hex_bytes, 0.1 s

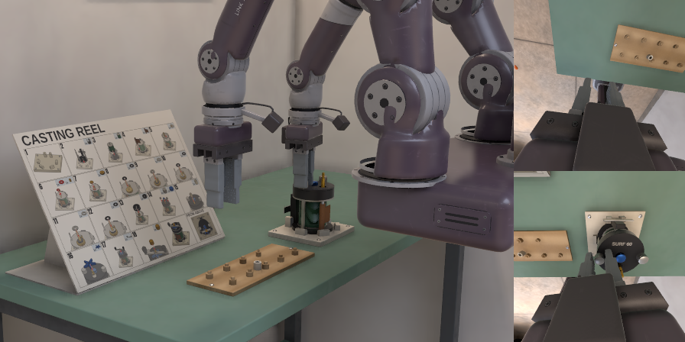R 103 371 1638, 0 100 -1, 41 0 91, 23. L -51 315 1255, 0 100 0, 59 0 81, 32. Base. Camera 1348, 0 21 98, 100 -1 0

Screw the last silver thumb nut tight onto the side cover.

8008008007FE7FF557C25800800800800800800A97800800800
